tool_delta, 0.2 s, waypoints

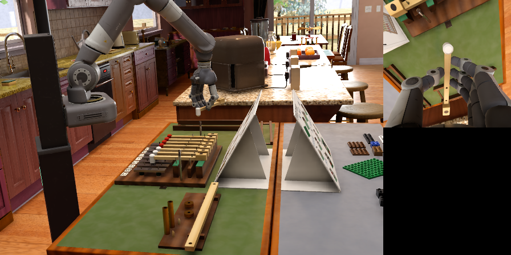R 36 455 1956, -3 100 4, -79 -4 61, 10, tips 0 -17 176, 30 15 178, 0 16 178, -30 17 178. Base. Camera 627, -2 27 96, 100 6 0

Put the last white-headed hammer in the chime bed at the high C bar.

R551484490500500514490t500505498i500498499m500496499r500497499 B500500500
